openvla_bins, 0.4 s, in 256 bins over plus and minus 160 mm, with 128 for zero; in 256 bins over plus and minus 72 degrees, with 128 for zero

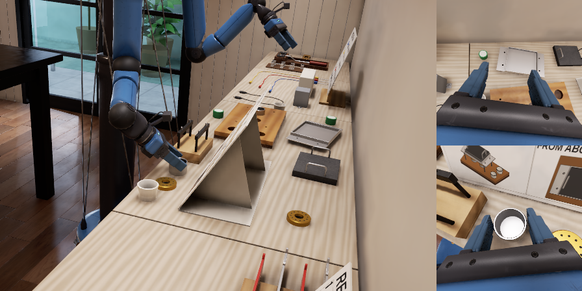R -120 46 1328, 67 58 46, 26 40 -88, 60. L 292 -407 1780, 60 80 -8, -49 29 -82, 70. Base. Camera 603, 10 -92 -38

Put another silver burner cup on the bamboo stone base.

128 125 127 128 128 128 121 128 128 128 128 128 128 191 128 128 128
